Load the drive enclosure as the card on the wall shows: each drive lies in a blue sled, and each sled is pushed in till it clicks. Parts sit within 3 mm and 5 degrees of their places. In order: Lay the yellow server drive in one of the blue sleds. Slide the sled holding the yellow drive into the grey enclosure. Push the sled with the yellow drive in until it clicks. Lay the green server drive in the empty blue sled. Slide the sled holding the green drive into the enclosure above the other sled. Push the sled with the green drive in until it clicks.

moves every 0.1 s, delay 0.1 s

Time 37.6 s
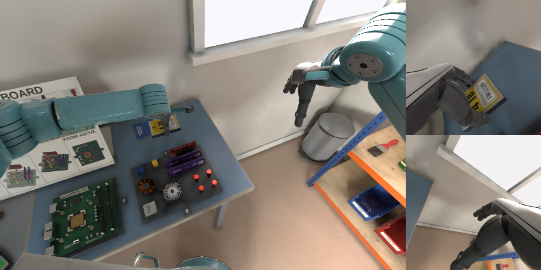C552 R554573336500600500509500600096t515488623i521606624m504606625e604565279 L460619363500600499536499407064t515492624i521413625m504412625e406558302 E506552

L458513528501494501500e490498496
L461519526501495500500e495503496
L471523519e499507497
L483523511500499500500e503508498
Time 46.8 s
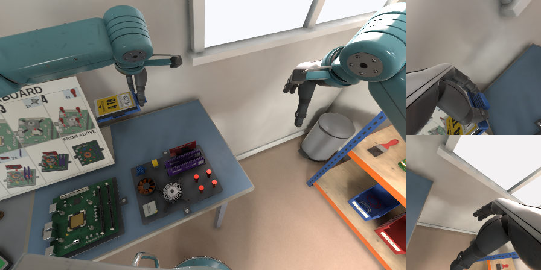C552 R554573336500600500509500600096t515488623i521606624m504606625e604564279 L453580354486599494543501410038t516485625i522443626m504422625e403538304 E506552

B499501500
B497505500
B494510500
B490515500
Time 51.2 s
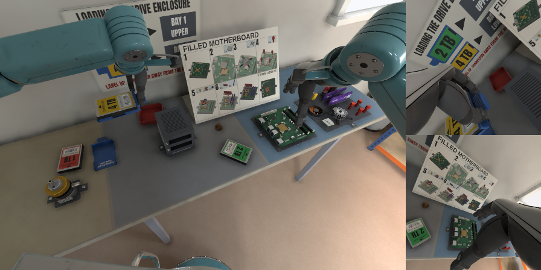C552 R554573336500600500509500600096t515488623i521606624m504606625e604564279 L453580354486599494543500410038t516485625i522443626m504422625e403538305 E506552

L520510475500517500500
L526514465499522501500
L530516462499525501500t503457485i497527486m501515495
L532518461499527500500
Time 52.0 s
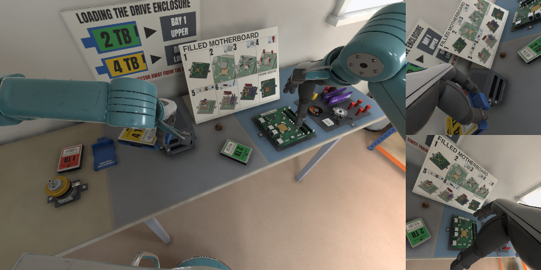C552 R554573336500600500509500600096t515488623i521606624m504606625e604565279 L475593327486599504477500403038t515485624i522443626m505422625e402545303 E506552

L530520469500530500500e506509502
L527519473499530500500
L525520477499530500500
L523525483500530500500
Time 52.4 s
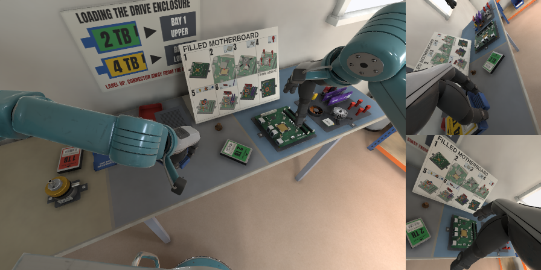C552 R554573336500600500509500600096t515488623i521606624m504606625e604564279 L489603313489599510433500426038t515485624i522443626m505422625e405550304 E506552

L520530489500529500500
L513538500500524500500e499510497
L505544510500518500500e498510496
L499539514500512500500e498510496
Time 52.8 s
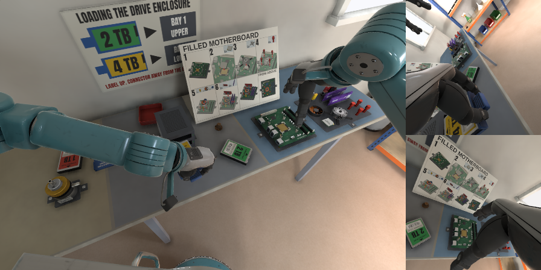C552 R554573336500600500509500600096t515488623i521606624m504606625e604564279 L495619312493599513411500455038t515485624i522443626m505422625e406555303 E506552

L497529513500506500500e498508496
L497516508e499504498
hold
L500500500501500500500
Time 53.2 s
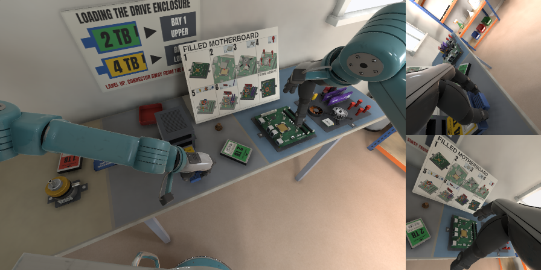C552 R554573336500600500509500600096t515488623i521606624m504606625e604564279 L494627316494599513408500460038t515485624i522443626m505422625e405557302 E506552

hold
L500499500
hold
L500499502
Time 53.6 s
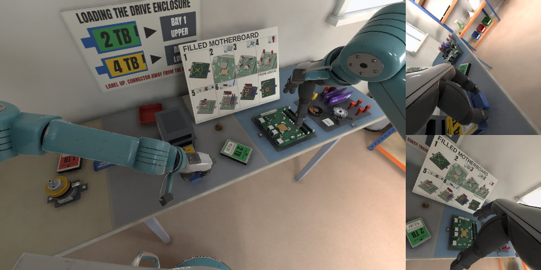C552 R554573336500600500509500600096t515488623i521606624m504606625e604564279 L494627316494599513408500460038t515485624i522443626m505422625e405557301 E506552

L499499504500499500500
L499500505499498500500
L498500506
L498499506t505457485
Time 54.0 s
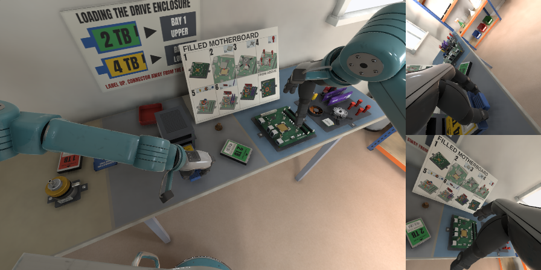C552 R554573336500600500509500600096t515488623i521606624m504606625e604564279 L494627318494599512409500458038t515485624i522443626m505422625e405557302 E506552

L498499506
L498499505
L498499505
hold
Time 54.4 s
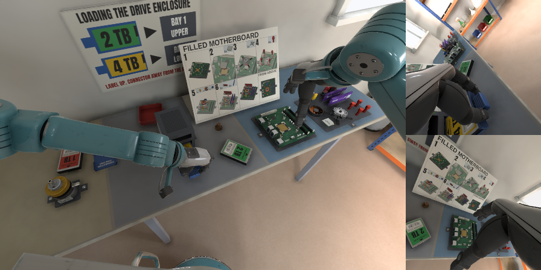C552 R554573336500600500509500600096t515488623i521606624m504606625e604564279 L493627320494599512409500458038t516485624i522443626m505422625e405556302 E506552

L499499501
hold
hold
L496499509
L492499519
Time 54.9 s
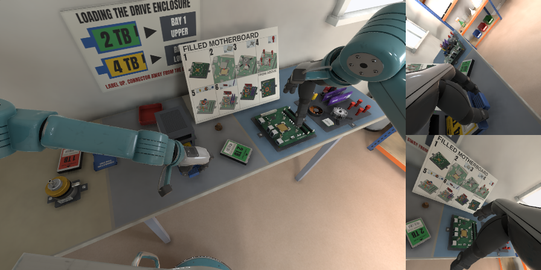C552 R554573336500600500509500600096t515488623i521606624m504606625e604564279 L493627320494599512409500458038t516485624i522443626m505422625e404556302 E506552

L489500525
L489500526
L489499527
L489499526t503467492i498521491m500512497e501487504
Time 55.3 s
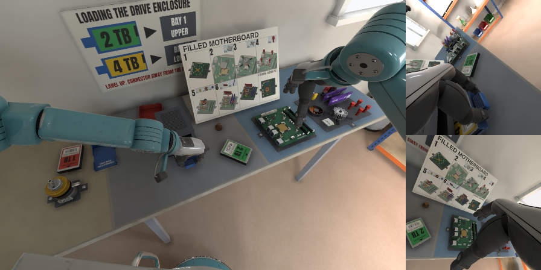C552 R554573336500600500509500600096t515488623i521606624m504606625e604564279 L488627331494599512409500459038t516485624i522443626m505422625e403551302 E506552

L489499524t501488498i499507497m500504499
L491499521t500501500i501500500m500499500
L494499513t501501500i503499500
Lt501501500i501498500m500498500
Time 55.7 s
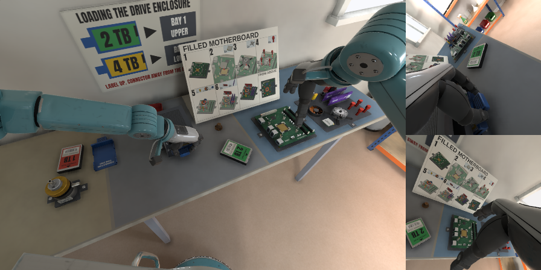C552 R554573336500600500509500600096t515488623i521606624m504606625e604564279 L484627340494599512409500458040t515487624i521442626m505421625e403548303 E506552

Lt501501500i500498500m500498500
Lt500503500i500493500m500495500
Lt500505500i500483500m500490500
L501501498t500504500i500478500m500490500
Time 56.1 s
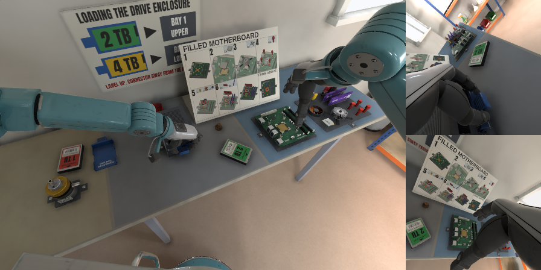C552 R554573336500600500509500600096t515488623i521606624m504606625e604564279 L484627341494599512409500458046t516489624i522439626m505418625e404547304 E506552

L503501491t499500500m499495500
L504501483502500501500t500498500m499500500
L501501478505501502500m500503500
L496500477508501503500t500498500m500504500
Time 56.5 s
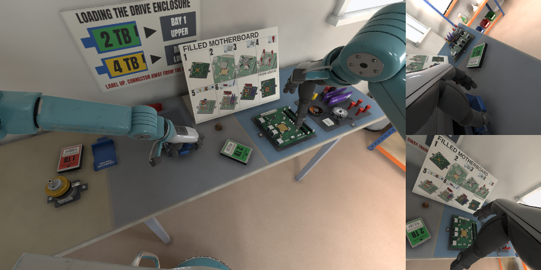C552 R554573336500600500509500600096t515488623i521606624m504606625e604564279 L485627337494599513409500458063t515492624i522418626m504409625e403549303 E506552

L490500479508501503500m500505500
L485500482505501503500m500505500
L483500489
L483500497501500501500
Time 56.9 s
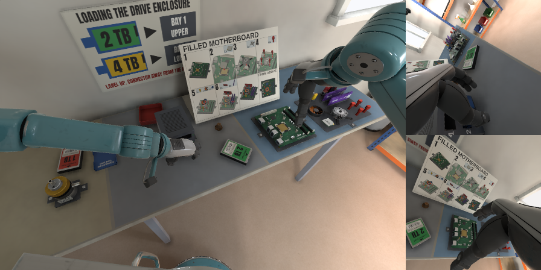C552 R554573336500600500509500600096t515488623i521606624m504606625e604564279 L481627329490597523408500460059t515490624i522417626m504415626e397553298 E506552

L488500505
L492500510500500500500
L494500513
L494500515
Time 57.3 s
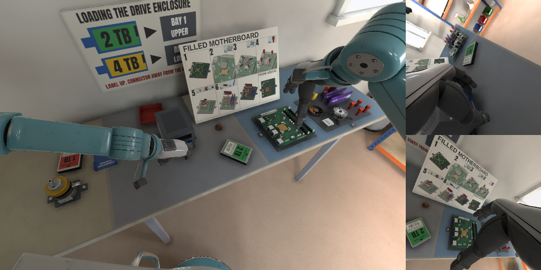C552 R554573336500600500509500600096t515488623i521606624m504606625e604564279 L476627330489596524408500460058t515490624i522417626m505416625e393552296 E506552

L492500518e501492503
L490501520e501492503
L491501519
Lm494499501
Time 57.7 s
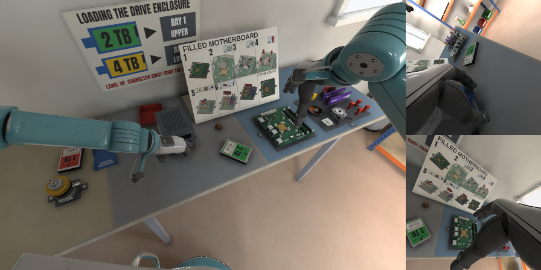C552 R554573336500600500509500600096t515488623i521606624m504606625e603565280 L475627333491597523407500463057t515490624i522417626m510417624e393549297 E506552

Lm492499501
Lm491499501
L493501514
L498501504m490499502
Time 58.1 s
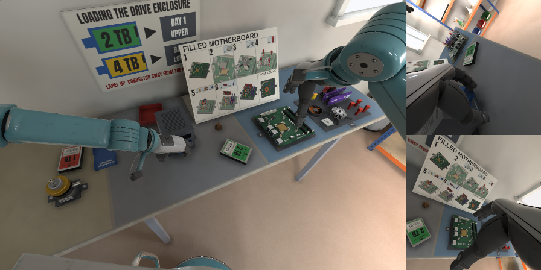C552 R554573336500600500509500600096t515488623i521606624m504606625e603565280 L475627333492597523407500464057t515490624i522417626m510417624e393549297 E506552

L504500493t500503500i499497500m489496502
L514492490500493500500t500509500i499491500m489489501
L526484491498490499500t500512500i499488500m491483499
L541484494496486498500m497486499
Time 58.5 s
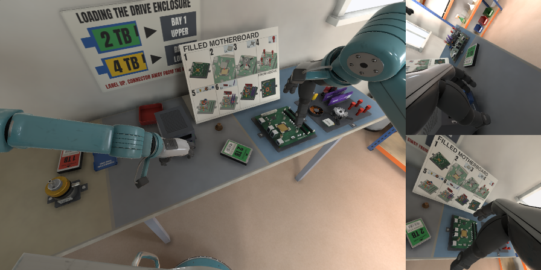C552 R554573336500600500509500600096t515488623i521606624m504606625e604564279 L481624328489597522410500456075t515497625i521409626m497407626e396552298 E506552

L551490498495483497500m504496499e546513523
L556496503495481496500m506502500e554515522
L556499507495481496500m506503500
L553500515495481495500
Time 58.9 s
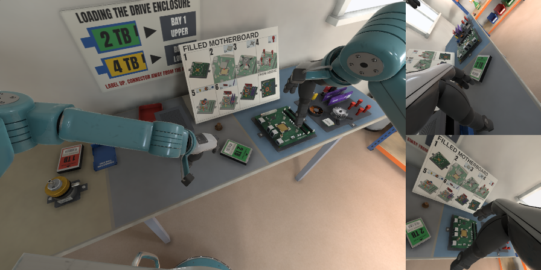C552 R554573336500600500509500600096t515488623i521606624m504606625e603564279 L501621328490599513423500437083t515502624i521405626m501403625e412556305 E506552

L550500524495480494500m502501500
L546504531496480494500
L541509533497482494500e549508498
L532517525498486495500e540509495
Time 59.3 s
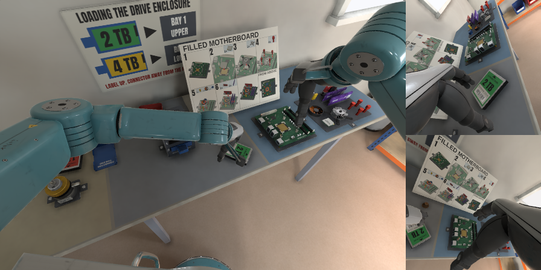C552 R554573336500600500509500600096t515488623i521606624m504606625e603564279 L524623340496600502447499415083t515502624i521405626m504404625e440563308 E506552

L522520516499491496500
L510514508500495498500
L502505504
hold
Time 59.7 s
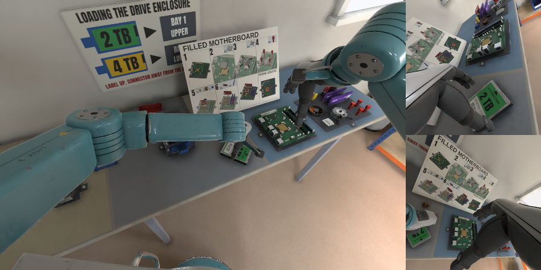C552 R554573336500600500509500600096t515488623i521606624m504606625e604564279 L530628344499600500455500411083t515502624i521405626m504404625e448566306 E506552

hold
L500500500
hold
L500505500
L500513500499501499500
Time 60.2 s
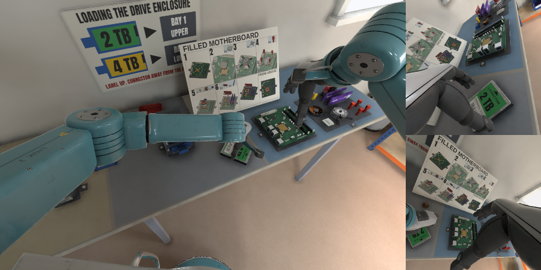C552 R554573336500600500509500600096t515488623i521606624m504606625e604564279 L530629344499600501455500411083t515502624i521405626m504404625e448566306 E506552

L500519500t500495500i500504500m500505500
L500519501t500489500i500509500m500511500
L500514500t500488500i500510500m500512500
Lt500490500i500509500m500506500
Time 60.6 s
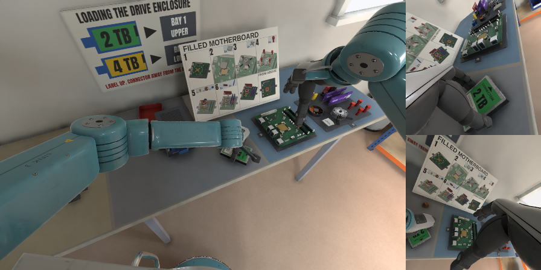C552 R554573336500600500509500600096t515488623i521606624m504606625e604564279 L530636345500600500454500411067t515495624i521412626m504413625e450570304 E506552

Lt500494500i500501500m500502500
Lt501478499i500511500m500507499
Lt502462494i500522498m500513498
Lt503458491i500526497m500515497
Lt503458490i499528496m501517497
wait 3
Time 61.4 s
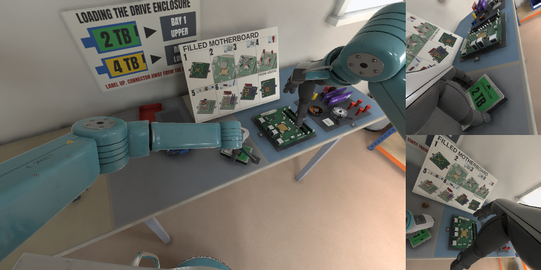C552 R554573336500600500509500600096t515488623i521606624m504606625e604564279 L530636344500600500454500411063t515491625i521413626m504413625e450570304 E506552

Lt502460491i500527496m500517497
Lt502463492i500525497m500516497
Lt502466494i500522498m500515498
L498494500t502469495i499520498m500513498
L495480500500501500500t501471495i499519498
L489465499501502499500i500518498m500512498e480482511
L480456495501503500500t501470495i500519498m501513498e470477513
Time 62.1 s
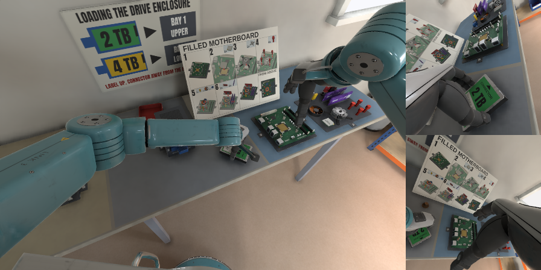C552 R554573336500600500509500600096t515488623i521606624m504606625e603564279 L528631344500600500453500412064t515492625i520413626m504413625e447569305 E506552

L471460487500505500500t501468495i500520498e461480510
L465471478499508500500e454486504
L461483470499509500500e452491498
L460493464500509501500e452495492
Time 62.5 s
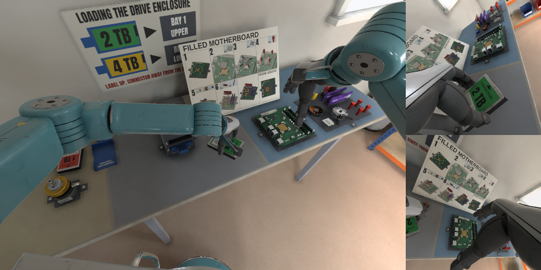C552 R554573336500600500509500600096t515488623i521606624m504606625e604564279 L513616336501600500444501417064t515492624i521413626m504413625e426560308 E506552

L459499463500509501500e453497488
L457500465499509500500e452496485
L454501470499510500500e449493481
L451501475499510501500
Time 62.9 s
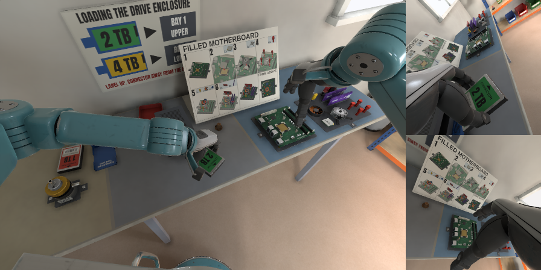C552 R554573336500600500509500600096t515488623i521606624m504606625e604564279 L495616321501600501434501425064t515492624i521413626m504413625e405558301 E506552

L449500482499510501500
L447500489499509500500t502467494
L446500498500509500500
L446500506500508500500
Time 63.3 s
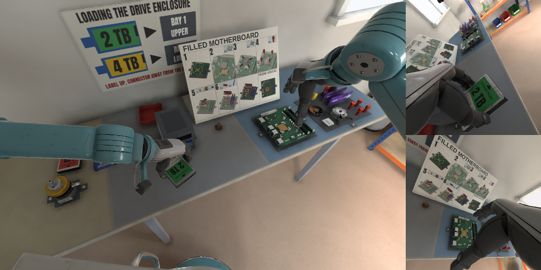C552 R554573336500600500509500600096t515488623i521606624m504606625e604564279 L473616316500600500424501435064t515492624i521413626m505413625e384551287 E506552

L448500513499508500500i499521498e470474469
L449500519499507501500e478475475
L450499522500507501500
L450499523500507500500t503467495
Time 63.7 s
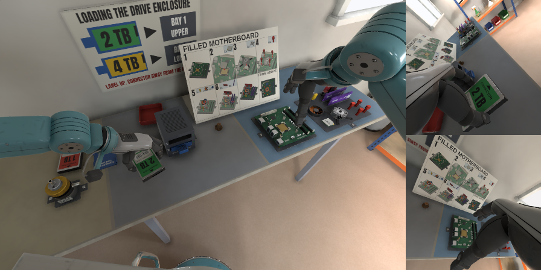C552 R554573336500600500509500600096t515488623i521606624m504606625e604564279 L451616323500600500417500444064t515492624i521413626m504413625e373542275 E506552

L450499523500506500500
L451500523500506500500
L451501522500507500500
L451502522500507500500
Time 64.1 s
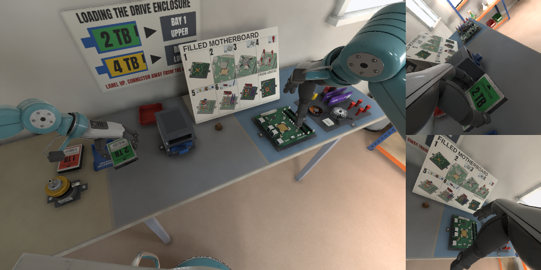C552 R554573336500600500509500600096t515488623i521606624m504606625e604564279 L432616332501600500413500450064t516492625i521413626m504413625e371540270 E506552

L454509520501507501500
L459521516501507501500t502466494m500514498
L468529511500505500500
L480530506500503500500
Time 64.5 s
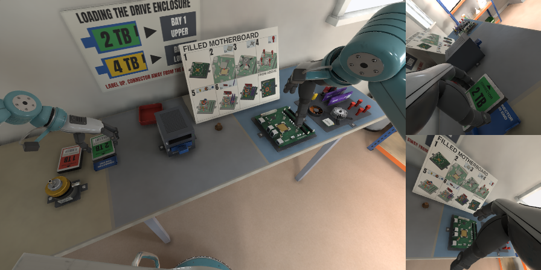C552 R554573336500600500509500600096t515488623i521606624m504606625e604564279 L412624340501600500409501459064t516492625i521413626m504413625e372544272 E506552

L490523501
hold
L500501500
hold
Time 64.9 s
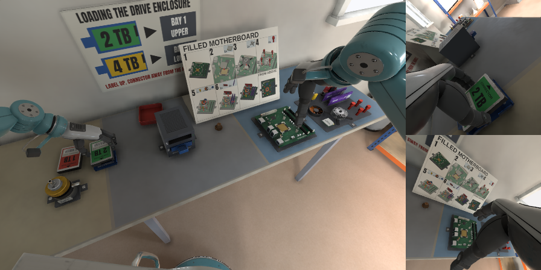C552 R554573336500600500509500600096t515488623i521606624m504606625e604564279 L409630340501600500408501460064t516492625i521413626m504413625e373547274 E506552

L500500500
L500500500500500501500
L500500499501501501500
L501500499501501501500
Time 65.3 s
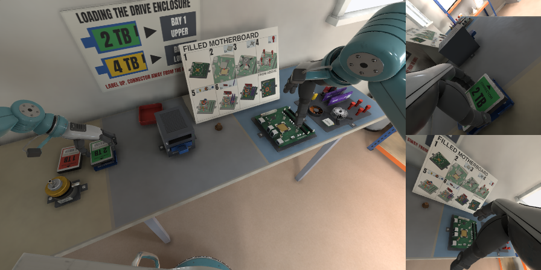C552 R554573336500600500509500600096t515488623i521606624m504606625e604564279 L409630340500600500408500460064t516492625i521413626m504413625e373547274 E506552

L500501499501501502500
L500503499
L500504500
L500505501t501467494m500513498e502500504
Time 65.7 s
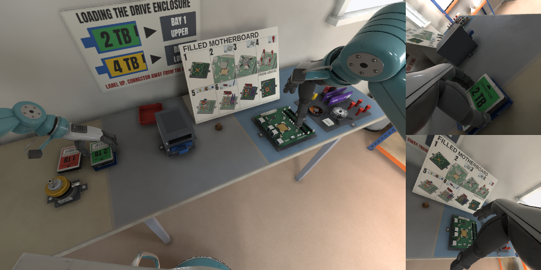C552 R554573336500600500509500600096t515488623i521606624m504606625e604564279 L409632340498600501408499462064t516492625i521413626m504413625e373547273 E506552

L499505501e502500504
L499504502
L500505501
L500505500
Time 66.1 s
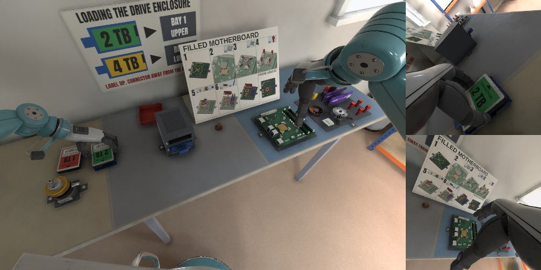C552 R554573336500600500509500600096t515488623i521606624m504606625e604564279 L409634341498600501408499462064t516492625i521413626m504413625e374548275 E506552

L500505500
L500504500
L500502500
hold
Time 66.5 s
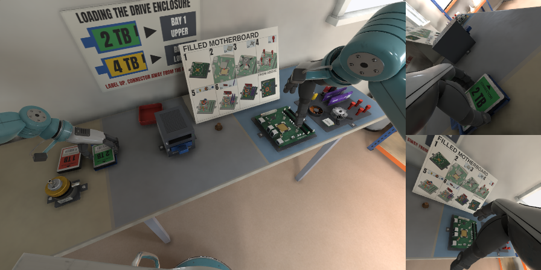C552 R554573336500600500509500600096t515488623i521606624m504606625e604564279 L409636341498600501408499462064t516492625i521413626m504413625e375549275 E506552

hold
L500501500t500478498i500514500m500509499
Lt500495500i500503500m500502500
Lt500501500i500499500m500499500
Lt500501500i500499500m500498500
Lt500501500i500498500m500498500
Lt500502500i500498500m500498500
Lt500508500i500493500m500494500
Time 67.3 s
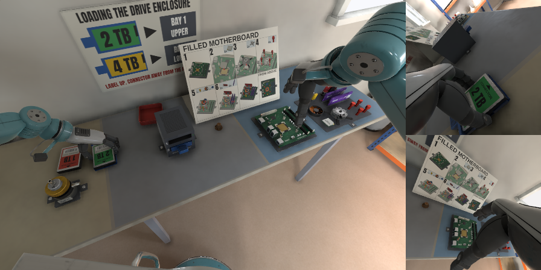C552 R554573336500600500509500600096t515488623i521606624m504606625e604564279 L409636341498600501408499462070t516495625i521410626m504410625e375549275 E506552

Li500492500m500493500
Lt500505500i500496500m500496500
Lt499500500i500501500
L500497500t500496500i500503500m500504500
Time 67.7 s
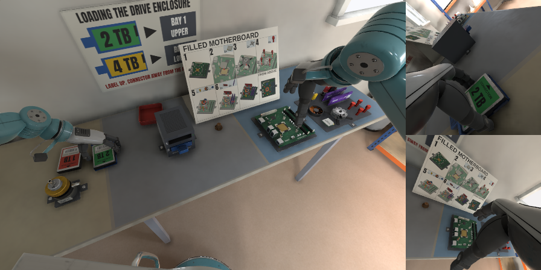C552 R554573336500600500509500600096t515488623i521606624m504606625e604564279 L409636341498600501408499462083t516503625i521404626m504405625e375549276 E506552

L500487500501497500500t500491500i500508500m500510500
L499481501501492500500t500497500i501500500m501500500
L498487503500483500500t500487500i500508500m500504499
L498496504500474500500t500498500i500502500m500504500
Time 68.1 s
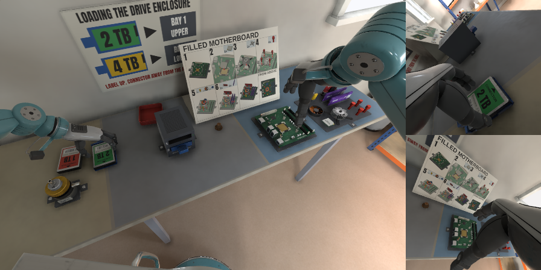C552 R554573336500600500509500600096t515488623i521606624m504606625e604564279 L409631341498600502413499450070t515495625i521409626m504409625e372546272 E506552

L497501505500470500500t500497500i500503500m500505500
L497501505500471499500t500499500m500501501e497489497
L498500504500474499500t501483498i500511499m500504499
L498499503500477499500t500499500i500501500m500502500
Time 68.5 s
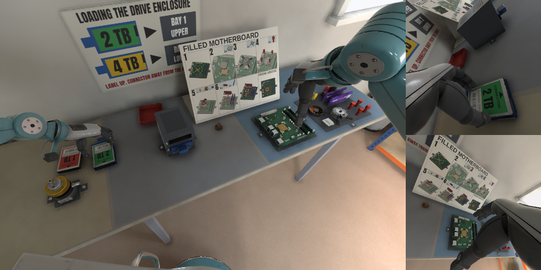C552 R554573336500600500509500600096t515488623i521606624m504606625e604564279 L407631343497600501437499422062t516491625i521413626m504414626e371543270 E506552

L498500503500478499500i500501500e498502495
L498500504500476500500t499508500i500497500
L497501504500473500500
L496500506501470500500
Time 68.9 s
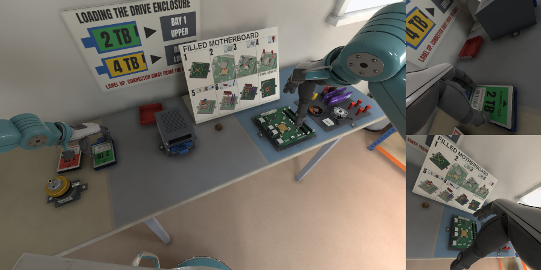C552 R554573336500600500509500600096t515488623i521606624m504606625e604564279 L407631344498600499467499406059t515490624i521416626m504416625e370542269 E506552

L496499506501469500500
L496499506501468500500
L497500506501468500500
L498500506500469500500
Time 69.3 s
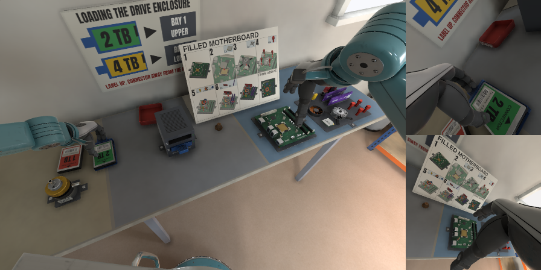C552 R554573336500600500509500600096t515488623i521606624m504606625e604564279 L405631347498600500512500401060t515491624i521415625m504416625e371546270 E506552

L497500506500469500500
L497500505501469500500
L497501504501469500500
L497500505500469500500
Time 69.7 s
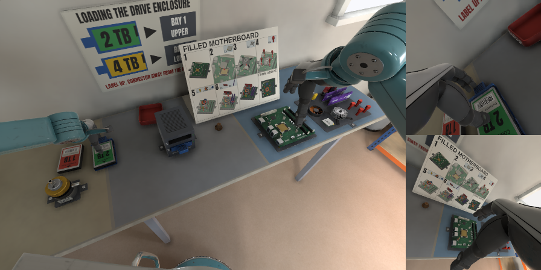C552 R554573336500600500509500600096t515488623i521606624m504606625e604564279 L404631349499600500555500416060t515491624i521415625m504416625e375550276 E506552

L497500505500469500500
L497501505500469500500
L496501505500469500500e519507520
L497500505500469500500e520506520
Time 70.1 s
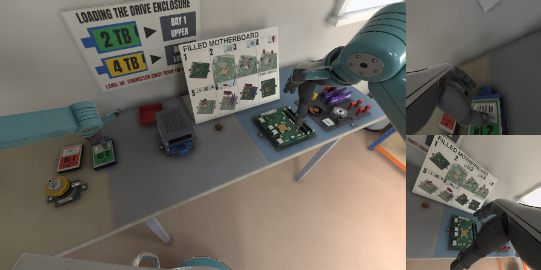C552 R554573336500600500509500600096t515488623i521606624m504606625e604564279 L402631351500600500589500455060t515491624i521415625m504416625e384555286 E506552

L497500505500469500500e521507519
L497500505500469501500e522505518
L497499505501470501500e523504518
L497500505501470500500e523504517
